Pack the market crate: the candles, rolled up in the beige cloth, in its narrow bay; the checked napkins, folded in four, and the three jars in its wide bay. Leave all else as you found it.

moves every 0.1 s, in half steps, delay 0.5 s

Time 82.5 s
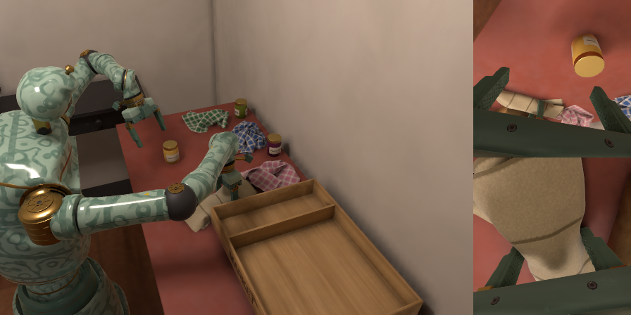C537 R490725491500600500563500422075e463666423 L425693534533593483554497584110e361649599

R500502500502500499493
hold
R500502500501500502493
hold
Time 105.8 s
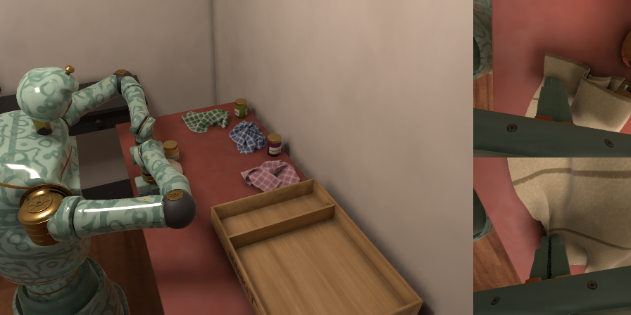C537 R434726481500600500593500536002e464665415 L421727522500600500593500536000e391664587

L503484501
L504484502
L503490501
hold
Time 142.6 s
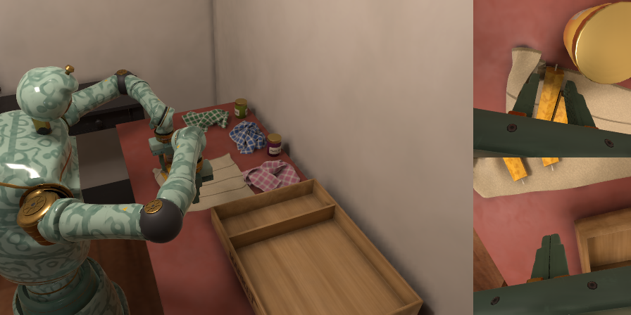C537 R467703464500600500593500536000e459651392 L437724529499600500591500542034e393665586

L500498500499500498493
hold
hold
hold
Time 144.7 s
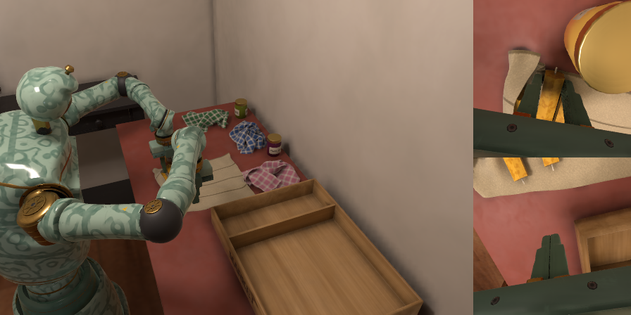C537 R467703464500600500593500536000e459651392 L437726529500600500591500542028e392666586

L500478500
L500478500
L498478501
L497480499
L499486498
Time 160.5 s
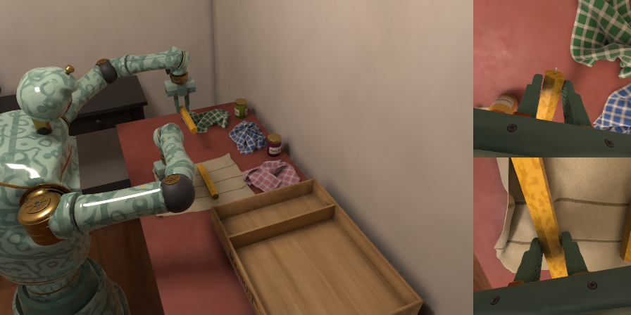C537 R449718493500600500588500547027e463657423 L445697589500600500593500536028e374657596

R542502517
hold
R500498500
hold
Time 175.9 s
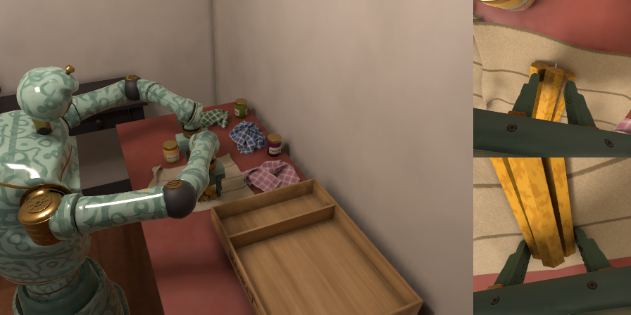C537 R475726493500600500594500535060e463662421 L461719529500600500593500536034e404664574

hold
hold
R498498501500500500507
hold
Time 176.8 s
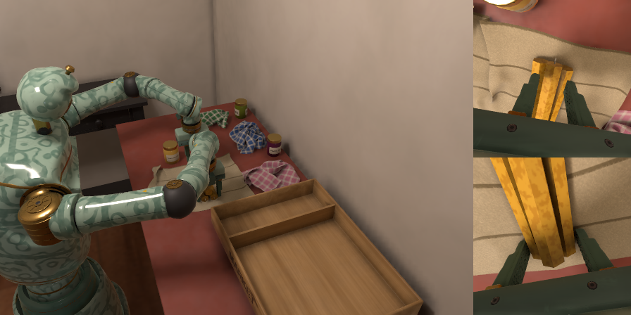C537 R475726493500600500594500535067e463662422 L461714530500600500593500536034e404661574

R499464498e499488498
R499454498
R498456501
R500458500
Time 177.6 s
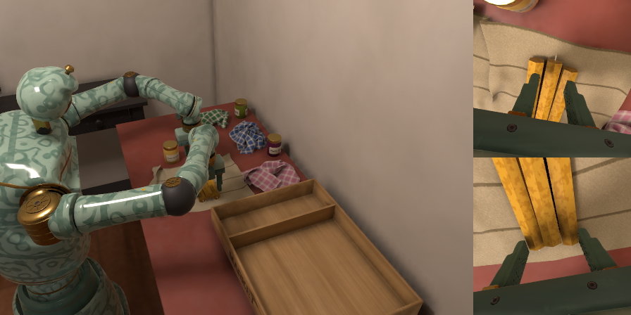C537 R475718493500600500593499536067e463659421 L461714530500600500593500536034e404661574

hold
R525498504500500500497 L520498511500500500508
R552498509500500500496 L544496523
R565498513498500501497 L555496530
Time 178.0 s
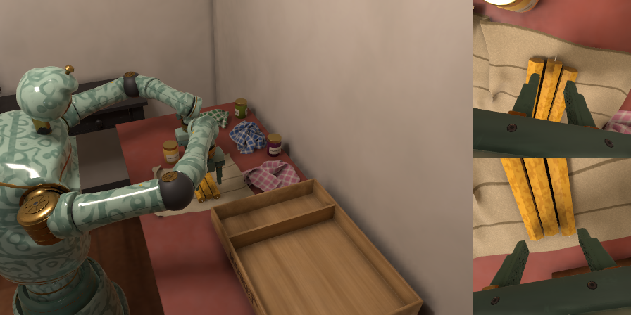C537 R475712493500600500593500536067e462655421 L461714530500600500593500536034e404661574

R564498511 L556494532
R564496511499500498497 L555494530502500499500
R564500511 L555498530
R558512512502500499497 L551512528
R551526512 L545526525
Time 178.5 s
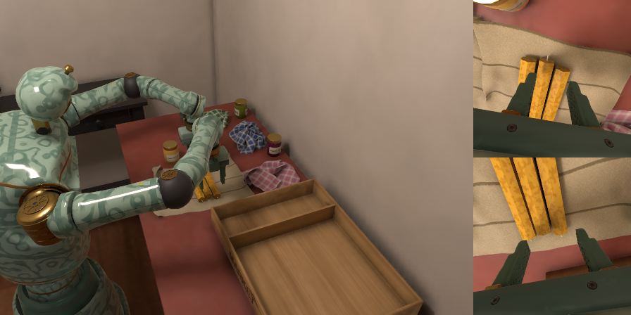C537 R481712494500600500593500536061e462655425 L467713533500600500593501536042e406662571

R549534513501500497497 L543534521
R545532513 L539532519
R528522509499498498497 L524520514
hold
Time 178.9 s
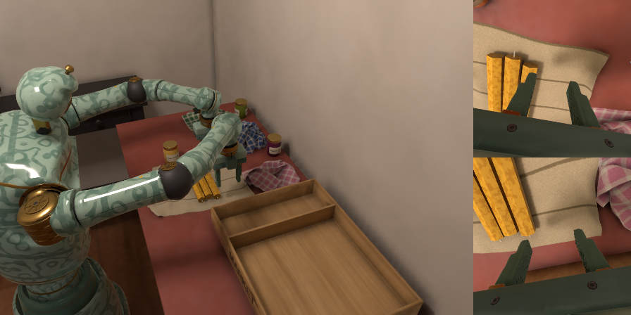C537 R493712496499600499593501536058e460656432 L477713538499600500593501536042e410663565

R500500500499500498497
hold
R500500500502500499497 L500500500
hold
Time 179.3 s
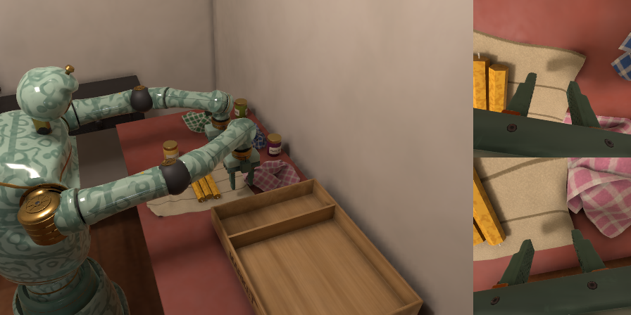C537 R504718499500600500594500535052e458661443 L486719543499600500593501536042e415667556

hold
R497506499 L500508500
R496516498 L503518501
R495524496 L504524500
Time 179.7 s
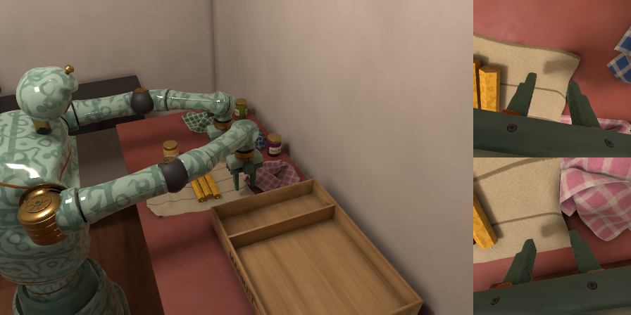C537 R505719499500600500593500536043e457663445 L487720544500600500593500536042e416668554

R495524496 L504522500
R498518497 L502518499
R499512498 L500514500
R499512498 L498512501
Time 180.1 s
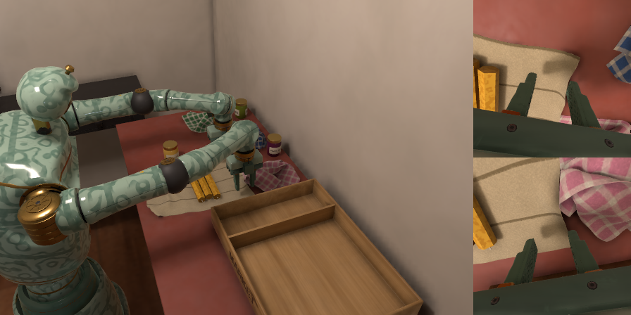C537 R505720499500600500593500536043e457664444 L487721544500600500593500536042e416669554

R497512499 L498512501
hold
R500504500500500500497
hold
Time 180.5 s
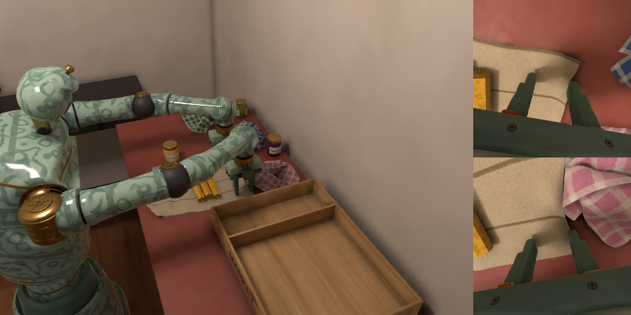C537 R505725498500600500593500536043e458666443 L488726544500600500593500536042e416671552

hold
hold
hold
R497504499500500500497 L497502499500500500497
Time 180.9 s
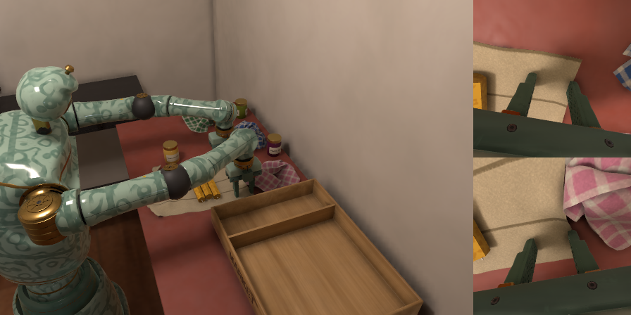C537 R505726498500600500593500536042e458666443 L488727544500600500593500536042e416672552

R496504498500500500496 L496502498
R495504499500500500497 L495502499500500500497
R495504499 L495502499
R495504499498500501497 L496502498500500500497
R495504499 L495502496
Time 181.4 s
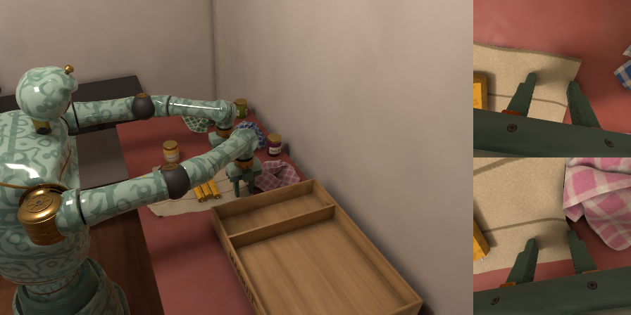C537 R505726498500600500593500536037e458666443 L488727544500600500593500536042e416672553

R495504499500500500497 L494502497500500500497
R494504497
R494504497500500500497 L495502499500500500497
L495502499
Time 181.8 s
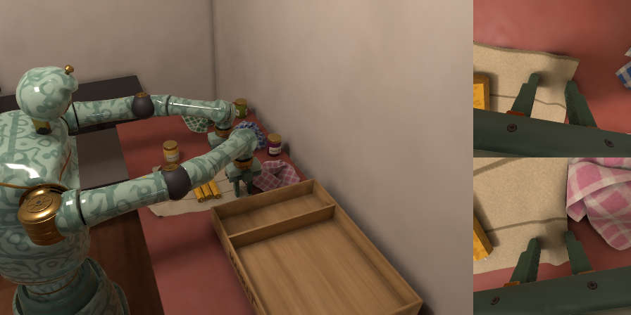C537 R504726498500600501593500536031e458666442 L487727544500600500593500536034e416672554

R495504499498500501497 L495502499500500500497
R494504497 L495502499
R494504497500500500497 L495502499500500500497
R494504497 L494502497
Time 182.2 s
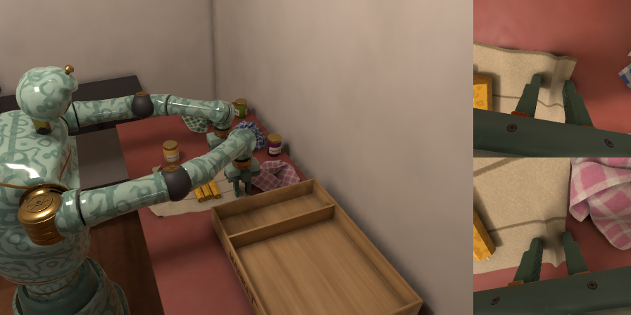C537 R503726498500600501594500535025e459666440 L486727543500600500593500536027e415672556

R494504497500498500497 L495502496500500500497
L496502498
R497504499498500501497 L497502499500500500497
hold
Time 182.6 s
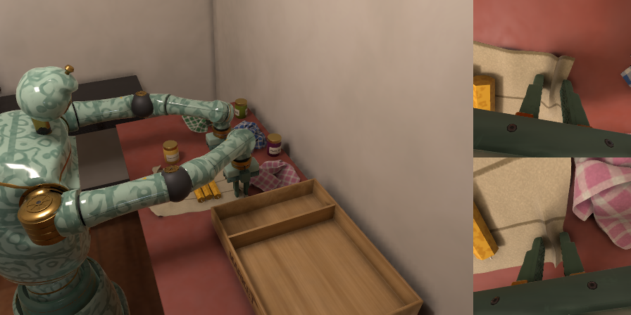C537 R502726497500600500594500535019e459665439 L485727543500600500594500535021e414672557

R497504499500500500497 L497502499498500501497
hold
R499504498500500500497 L500502500500500500497
hold
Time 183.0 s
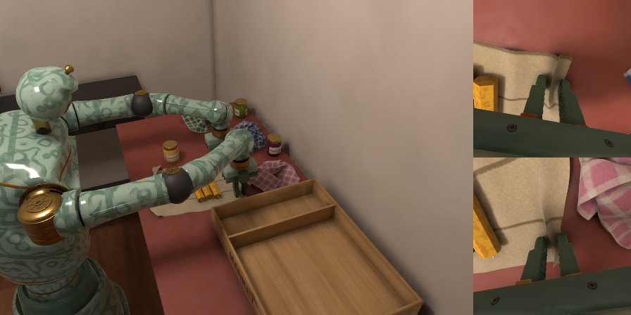C537 R501726497500600501593500536013e460665438 L485727543500600501593500536015e414672558

R499504498498500501497 L500502500500500500497
hold
L500502500500500500497
hold
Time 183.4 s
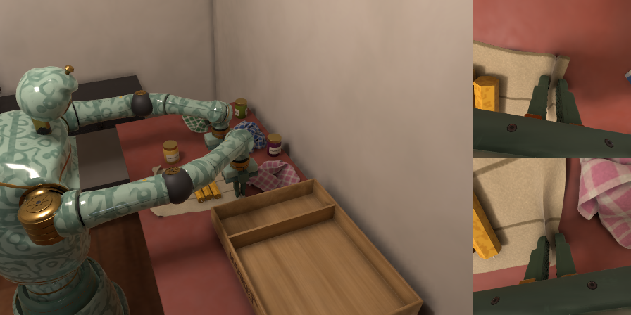C537 R501726497500600501593500536005e460665437 L484727543500600500593500536008e414672558

hold
R493484500499500498504 L494482497500500500504
R487464498 L487462494
R485452497500500500500 L483450494
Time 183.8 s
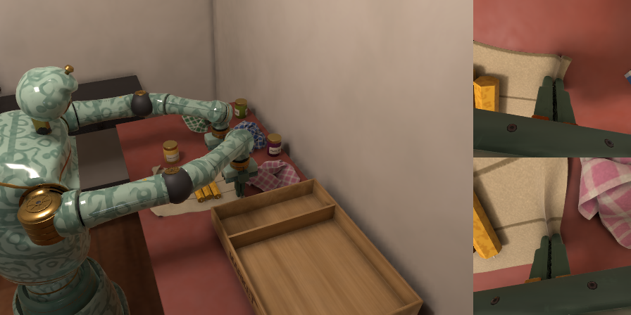C537 R501726497500600500593500536002e460665438 L484727543500600500593500536002e414672558

R483454494 L480452493
R479460492 L479460492
R476464491 L476466491
R472468488 L472470488
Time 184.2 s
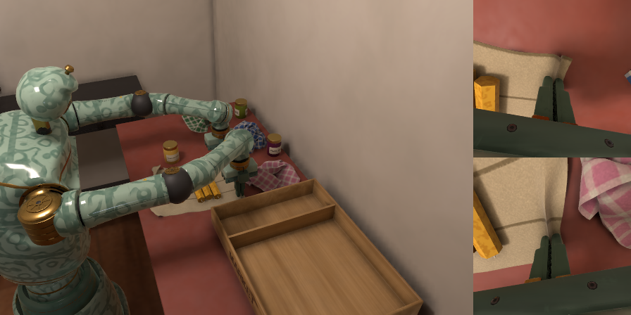C537 R500725497501600500593500536002e460663436 L484725542500600500593500536002e413670560

R471472489 L471472489
R470480488 L468478489
R467484487 L467484487
R465488488 L467488487
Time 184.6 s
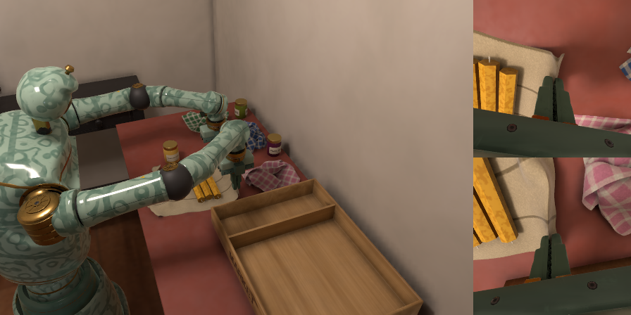C537 R497717496500600500593500536002e460659434 L481717541500600500593500536002e412666563

R464492486 L466492485
R463500484 L461498486
R463504484 L460504484
R461510486 L461512486
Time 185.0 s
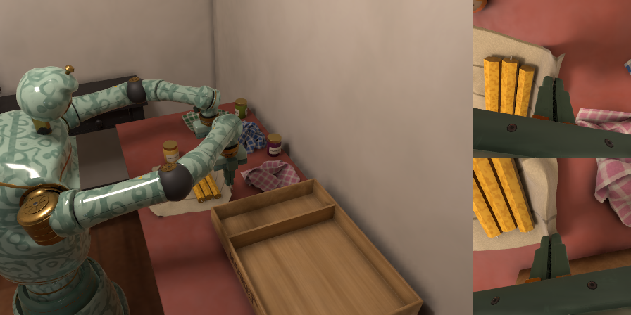C537 R491711494500600500593500536002e461654426 L474712539500600500593499536002e408662569

R465516488e505516476 L465518488
R471522489 L471522489
R476526491 L475524489
R479526492 L479524492
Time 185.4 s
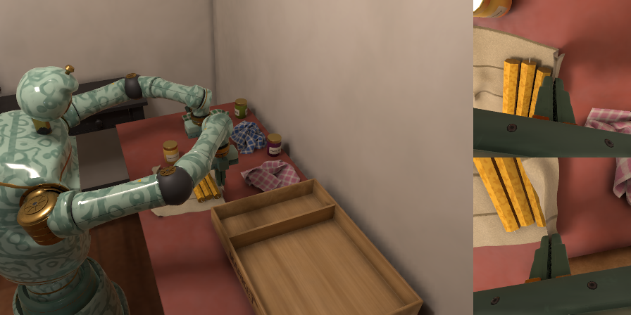C537 R483710491500600500593500536002e462653421 L467710536501600500593499536002e404661573

R479524492 L481522491
R476518491 L478518490
R476510491 L476512491
R483504494 L481506495
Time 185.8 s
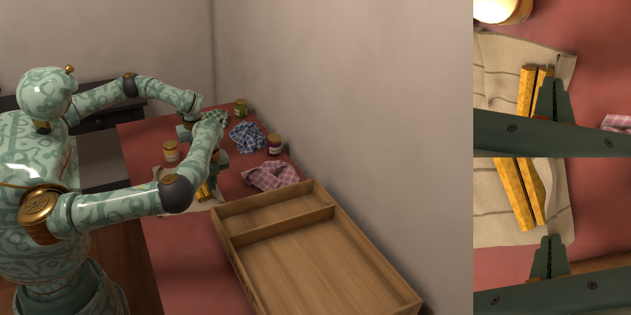C537 R477714488500600500593500536002e463656417 L460714533500600500593500536002e402663577

hold
hold
hold
hold
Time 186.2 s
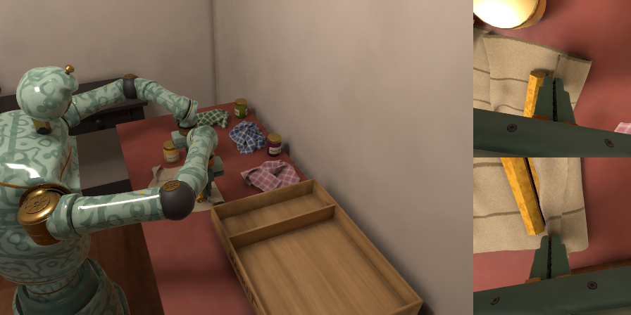C537 R473718487500600500593500536002e463658415 L456719532500600500593500536002e400665578

R494498497502500499524 L496498498500500500524
R491498496 L491498496
R490498494 L488496495
R488494495 L488494495
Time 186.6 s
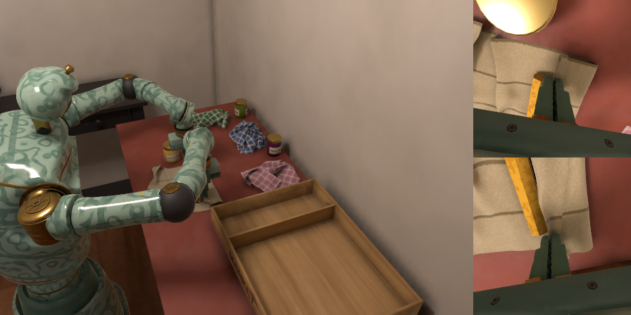C537 R471719486500600499593500536002e463659415 L454720531500600500593500536002e400665579

R487480498 L490480494
R487464498 L489464493
R486454496 L489454493
R486458496 L488458495
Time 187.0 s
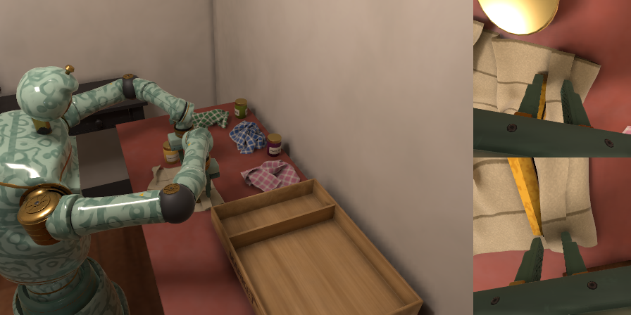C537 R470719486500600500593500536026e463659413 L453719531500600500593500536026e400665579

R493472500 L494472497
L496490498
hold
hold
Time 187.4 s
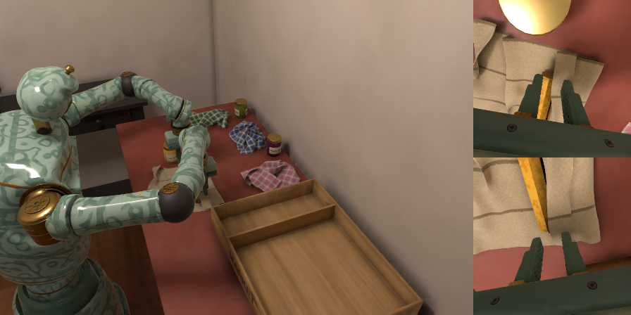C537 R468714485500600500593500536026e463655412 L451714530500600500593500536026e399661579

hold
R522508515500500500493 L527508503500500500493
R546518531 L557518506
R558526540 L574524508500500500493
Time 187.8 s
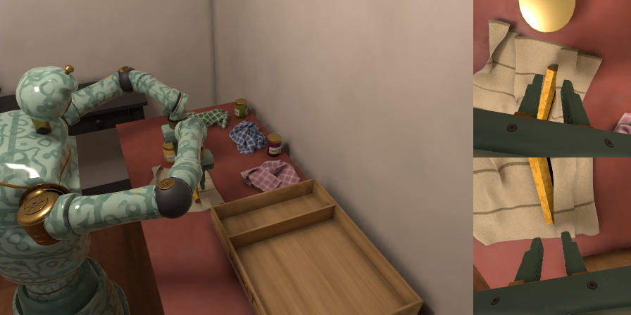C537 R466709485500600500593500536026e462653412 L450710529500600500593500536026e399658579

R553524539500500500493 L569524506
R532520523 L542520505501500497496
R511518507501500497496 L515518503
R500520500 L503516501501500497497
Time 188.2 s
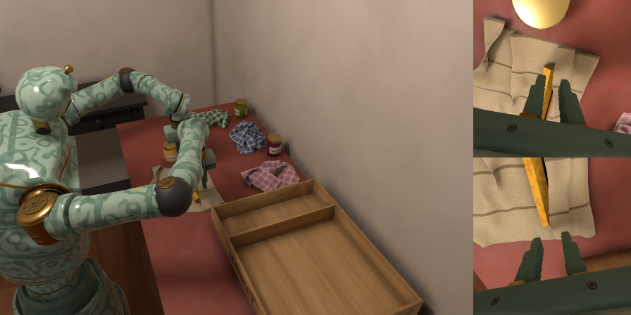C537 R469710487500600500593500536019e463653414 L454711529500600500593500536019e400659578

R498518501500500500497 L500518500
R500518500500500500500 L500520500
R497516499 L497518499
R488510495 L488510495
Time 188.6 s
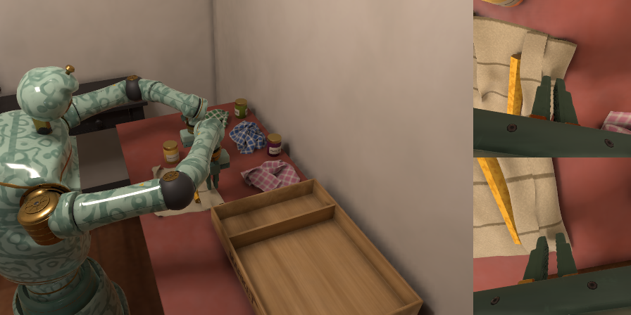C537 R479716493500600500593500536006e462657422 L465716531500600500593500536006e406664572

R479504492 L479502492
R475500489 L473498490
R474500487 L472498488
R473500490 L473500490
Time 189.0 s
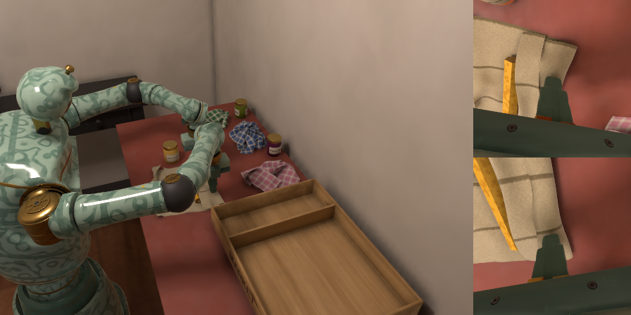C537 R479719493500600500593500536000e463659423 L465720531500600500593500536000e406666572

R473500490 L473500490
R473500490 L472498488
R473500490 L472498488
R473498490 L473498490
